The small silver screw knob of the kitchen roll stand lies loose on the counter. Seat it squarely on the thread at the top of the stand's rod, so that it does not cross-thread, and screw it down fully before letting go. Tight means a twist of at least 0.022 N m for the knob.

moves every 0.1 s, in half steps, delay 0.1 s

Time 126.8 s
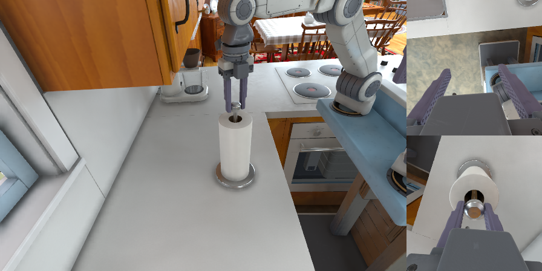C537 R516583383500600500402500479032e584526410 L562536306500600500507500600080e619510332

R500500500500658500500
R500500500500660500500
R500500500500660500500
R500500500500660500500
R501500502500660500500
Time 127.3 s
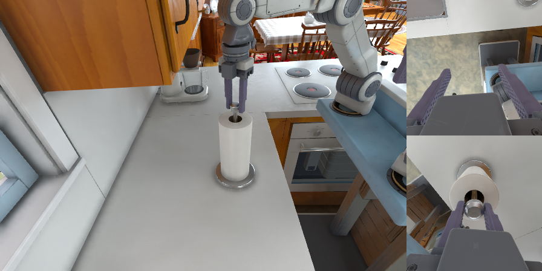C537 R516583383500600500432500573032e584526410 L562536306500600500507500600080e619510332

R501500502500660500500
R501500502500660500500
R501500502500660500500
R501500502500660500500
R500500500500660500500
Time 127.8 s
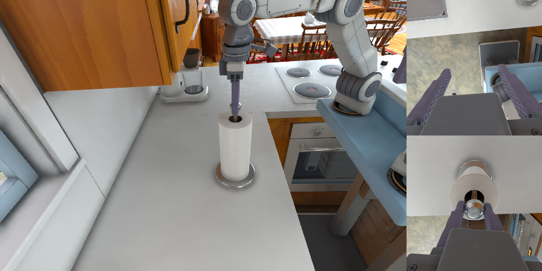C537 R516583383500600500529500596032e585526410 L562536306500600500507500600080e619510332

R500500500500660500500
R500500500500660500500
R501500502500660500500
R501500502500660500500
R501500502500656500500
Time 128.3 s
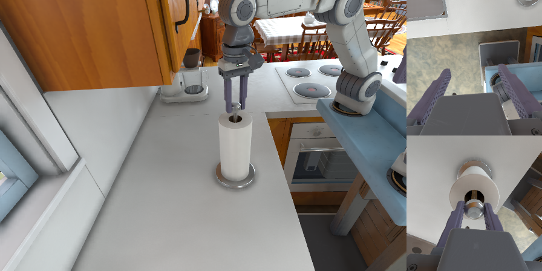C537 R516583383500600500597500523032e585526410 L562536306500600500507500600080e619510332

R501500502500630500500
R501500502500600500500
R501500502500574500500
R501500502500560500500
R501500502500556500500
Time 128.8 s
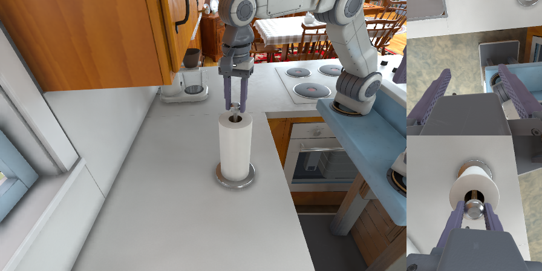C537 R516583383500600500587500450032e585526410 L562536306500600500507500600080e619510332

R501500502500552500500
R501500502500538500500
hold
hold
hold
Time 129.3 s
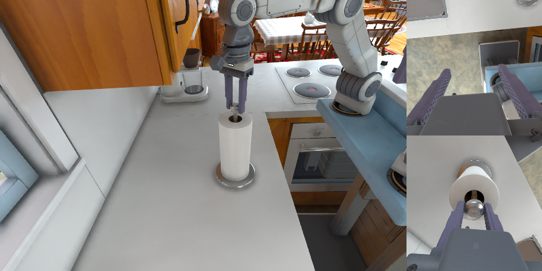C537 R516583383500600500570500429032e585526410 L562536306500600500507500600080e619510332

hold
hold
R500500500500500500512
hold
hold
hold
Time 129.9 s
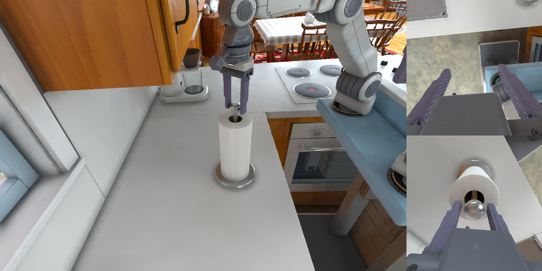C537 R516583384500600500569500428044e585526410 L562536306500600500507500600080e619510332

R500500500500474500500
R500500500500432500500
R500500500500390500500
R500498500500364500500
R500498500500354500500
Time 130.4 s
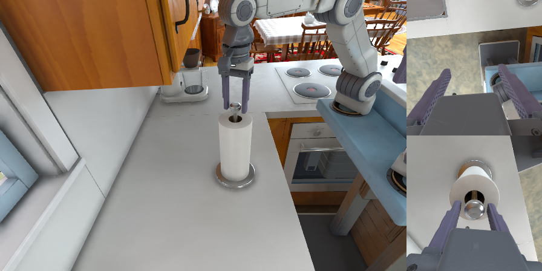C537 R516583384500600500589500455044e585526410 L562536306500600500507500600080e619510332

R500498500500350500500
R500500500500348500500
R501500502500348500500
R501500502500346500500
R502500499500346500500
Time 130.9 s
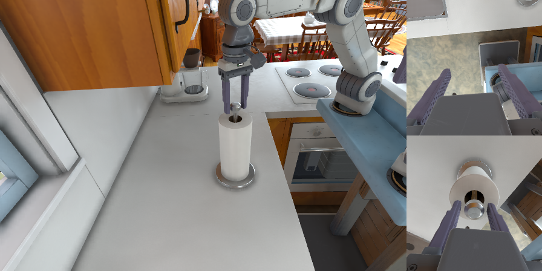C537 R516583384500600500587500549044e585526410 L562536306500600500507500600080e619510332

R502500499500346500500
R500500500502348499500
R500500500502348499500
R500500500500348500500
R500500500500346500500
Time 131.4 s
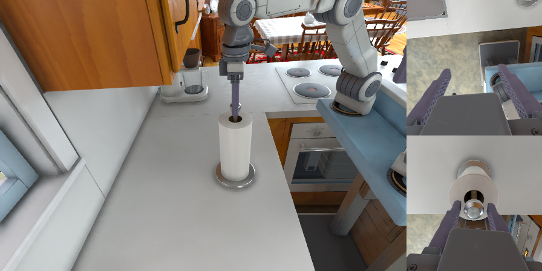C537 R516583384500600500505500600044e584526410 L562536306500600500507500600080e619510332

R500500500500346500500
R500500500500346500500
R500500500500346500500
R500500500500370500500
R500500500500414500500
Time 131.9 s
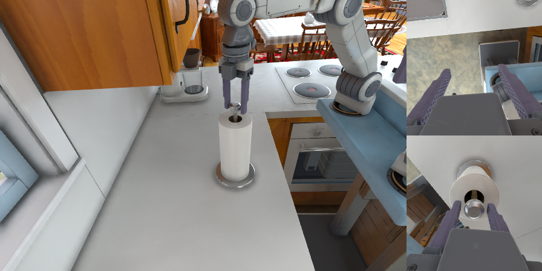C537 R516583383500600500419500558044e584526410 L562536306500600500507500600080e619510332

hold
hold
R500498500500494500460
R500498500500498500460
R500500500500500500462
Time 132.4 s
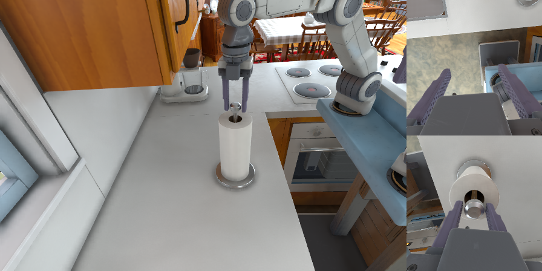C537 R516583383500600500406500533032e584526409 L562536306500600500507500600080e619510332

hold
R500500500500526500500
R500500500500568500500
R500500500500612500500
R500500500500640500500
R500500500500652500500
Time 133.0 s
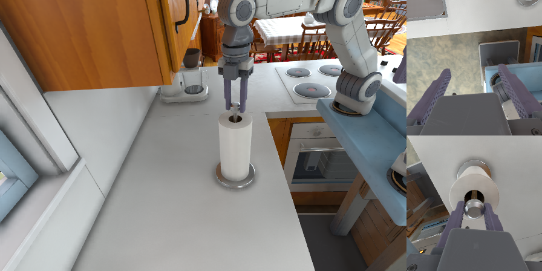C537 R516583383500600500417500556031e584526409 L562536306500600500507500600080e619510332

R500500500500658500500
R500500500500658500500
R500500500500660500500
R500500500500660500500
R500500500500660500500
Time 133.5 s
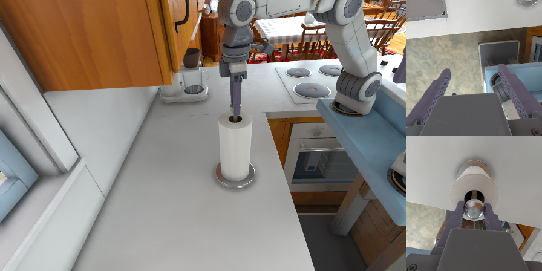C537 R516583383500600500504500600031e584526410 L562536306500600500507500600080e619510332

R501500502500658500500
R501500502500658500500
R501500502500658500500
R501500502500660500500
R501500502500650500500
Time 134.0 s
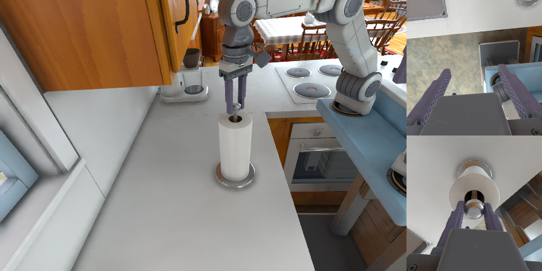C537 R516584383500600500588500548031e585526410 L562536306500600500507500600080e619510332

R501500502500634500500
R501500502500610500500
R501500502502588499500
R501500502502568499500
R500500500500550500500
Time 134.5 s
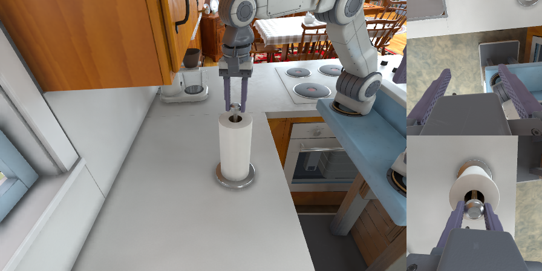C537 R516584383500600500594500466031e585526410 L562536306500600500507500600080e619510332

R501500502500536500500
R501500502500528500500
R501500502500522500500
R501500502500520500500
R500500500500518500500
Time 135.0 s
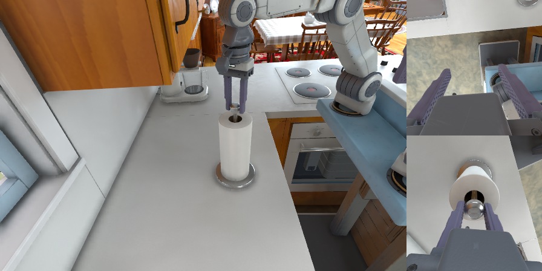C537 R516584384500600500581500442031e585526410 L562536306500600500507500600080e619510332

R500500500500514500500
R500500500500510500500
R499500498500508500500
R500500500500506500500
R500500500500506500500
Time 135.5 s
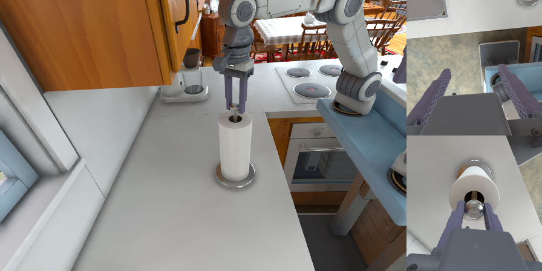C537 R516584384500600500576500435031e585526410 L562536306500600500507500600080e619510332

R500500500500506500500
hold
hold
R500500500500500500500
hold
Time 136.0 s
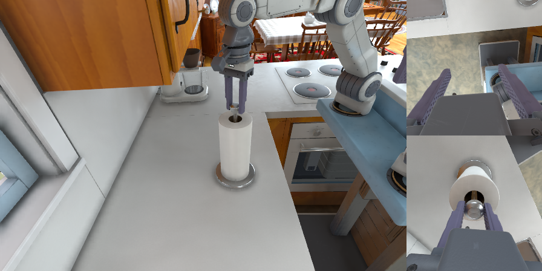C537 R516584384500600500574500433030e585526410 L562536306500600500507500600080e619510332

hold
hold
hold
R500500500500500500520
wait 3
R500500500500490500500
R500500500500452500500
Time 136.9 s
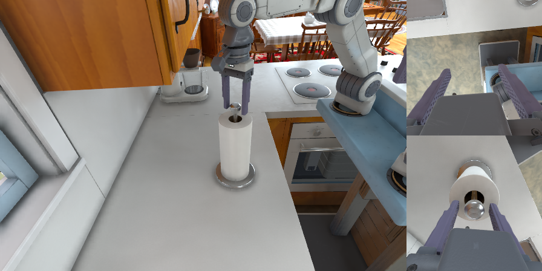C537 R516584384500600500574500433050e585526410 L562536306500600500507500600080e619510332

R500500500500408500500
R500500500500374500500
R500500500500358500500
R500498500500354500500
R500498500500352500500
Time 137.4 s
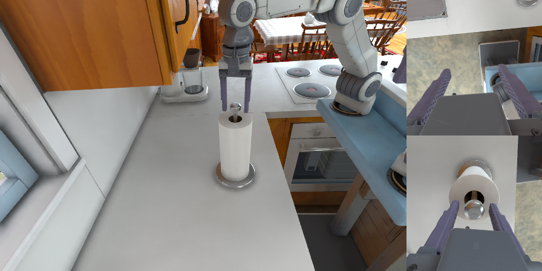C537 R516584384500600500598500481050e585526410 L562536306500600500507500600080e619510332

R500498500500350500500
R500500500502358503500
R498502501511390512500
R497502502517428524500
R497502502523458535500
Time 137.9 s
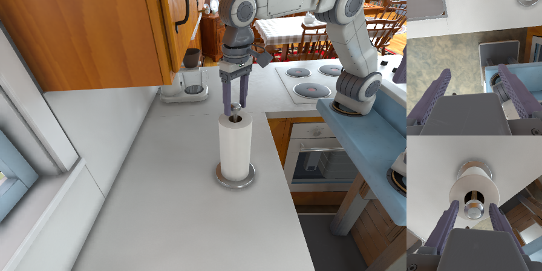C537 R516584384498600500574501567050e585525410 L562536306500600500507500600080e619510332

R495500503522474541500
R495500503523478543500
R493500505521480544497
R493500505521480544500
R495498503521482544500
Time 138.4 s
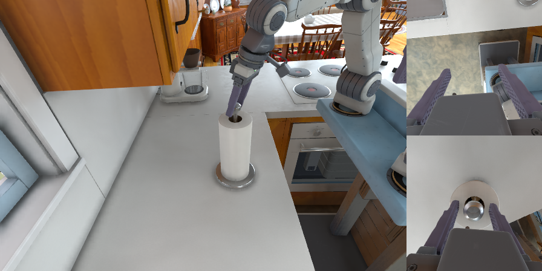C537 R515584384473595512556506582049e598518410 L562536306500600500507500600080e619510332

R496498501521482544500
R496496501523482543500
R494496499523480543500
R494496499523480543500
R496496498521480544500
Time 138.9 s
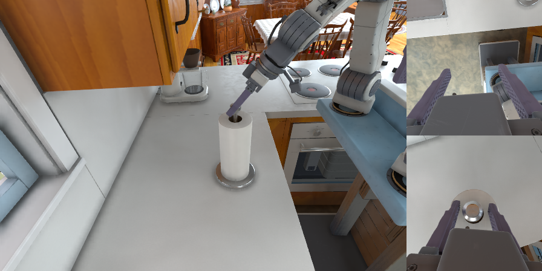C537 R514584385445581520544507589047e608514412 L562536306500600500507500600080e619510332

R496494498521480544500
R499494498521480544500
R498494497523480543500
R498494497523480543500
R498492494522480541500
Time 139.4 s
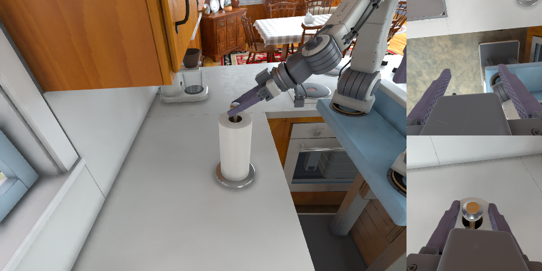C537 R513583385422559522530504595047e613513413 L562536306500600500507500600080e619510332

R498494494515486531500
hold
hold
R500498500501498502460
R500498500500500500460
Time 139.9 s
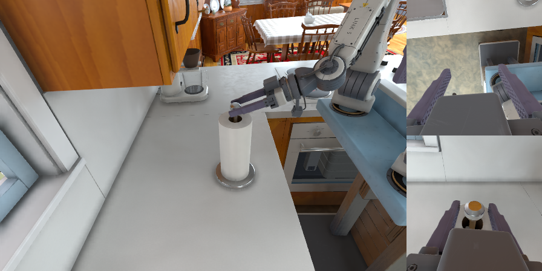C537 R513582384411541520522500598047e613513412 L562536306500600500507500600080e619510332

R500498500500500500460
R500498500500500500490
R500498500500500500490
R500498500500500500490
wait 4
R500492500
R500484500
R496480501
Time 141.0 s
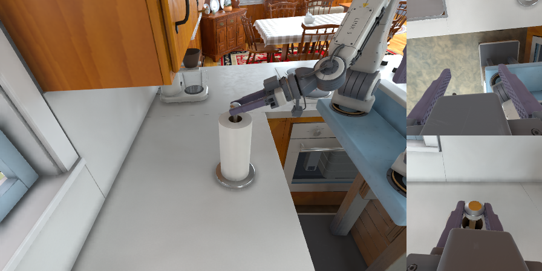C537 R513582384411541520522500598031e614513412 L562536306500600500507500600080e619510332

R487478502
R475482503
R462488502
R450488502
R438488503
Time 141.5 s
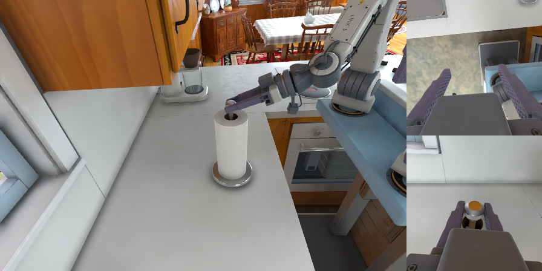C537 R509580385411542520522500598031e613513412 L562536306500600500507500600080e619510332

R427488505
R420492505
R413494506
R410494505
R410494505
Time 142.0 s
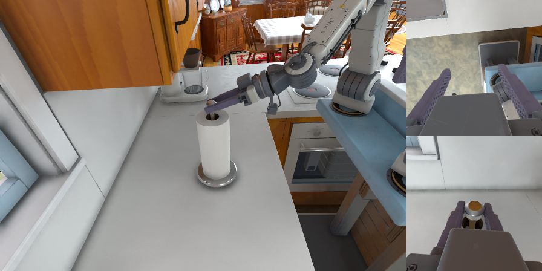C537 R494580385411542520522500598031e605516409 L562536306500600500507500600080e619510332

R411494507
R416494506
R420494505
R432492504
R441492503
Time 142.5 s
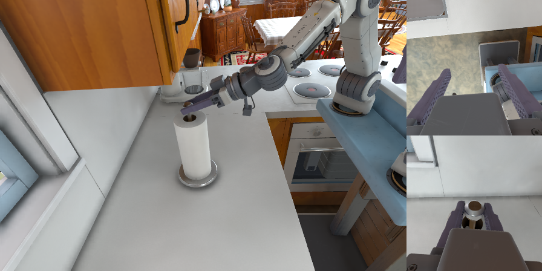C537 R478580387411542520522500598031e593521406 L562536306500600500507500600080e619510332

R455494503
R468500500500500503500
R483506500
R493508500
R500510500
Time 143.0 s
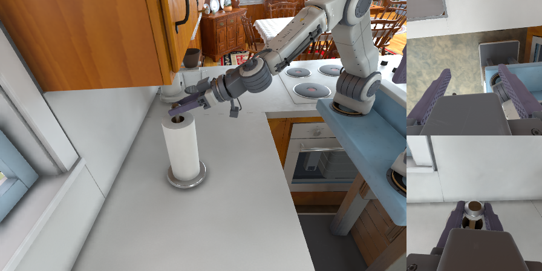C537 R470581387411541520522500598031e587525405 L562536306500600500507500600080e619510332

R500508500
hold
R503502500
hold
hold
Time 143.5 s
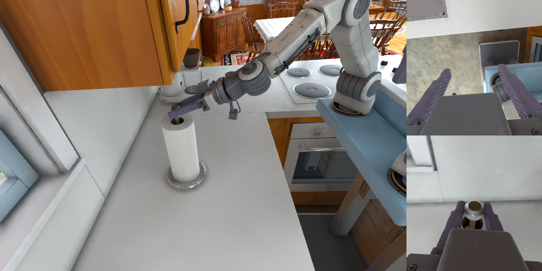C537 R469582387411541520522500598031e586526405 L562536306500600500507500600080e619510332

hold
hold
R502496499500500500500
hold
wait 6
R501500502500500500529
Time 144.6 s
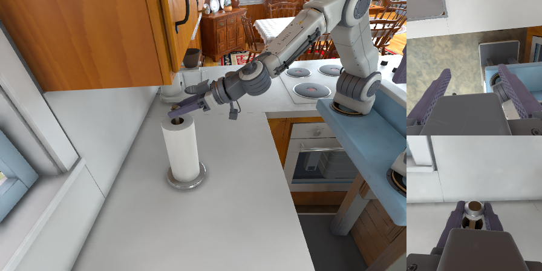C537 R469582387411541520522500598031e586526405 L562536306500600500507500600080e619510332

hold
hold
R500504500
R504500499
R521494495
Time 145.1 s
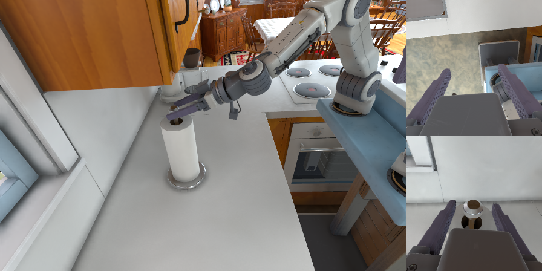C537 R470582387411541520522500598060e586526405 L562536306500600500507500600080e619510332

R545488490
R574474484
R598464479
R615456475
R619456474
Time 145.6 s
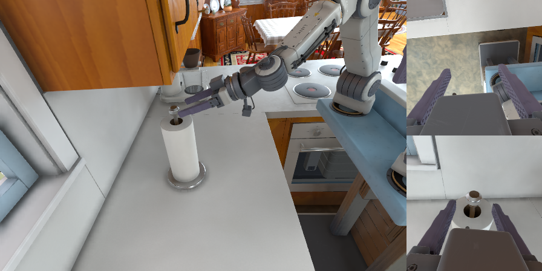C537 R481578385411540520522500598060e593522406 L562536306500600500507500600080e619510332

R611460477
R596468480
R576476485
R556482489
hold
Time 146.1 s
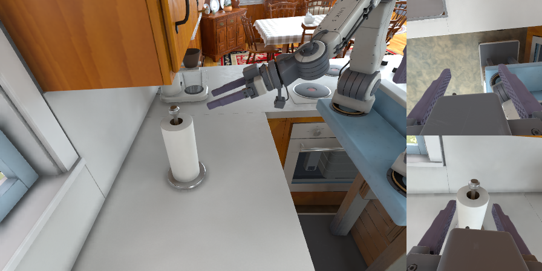C537 R500571380411540520521500598060e608515409 L562536306500600500507500600080e619510332

hold
hold
hold
hold
hold
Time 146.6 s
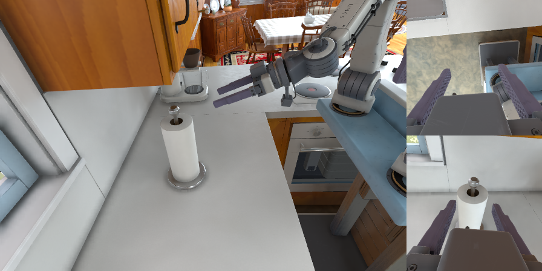C537 R503570380411541520522500598060e611514410 L562536306500600500507500600080e619510332

hold
hold
hold
hold
hold
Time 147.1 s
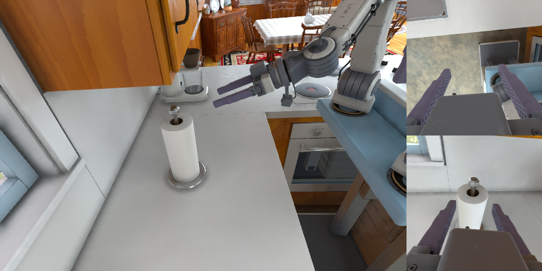C537 R503570380411541520522500598060e611514410 L562536306500600500507500600080e619510332

done
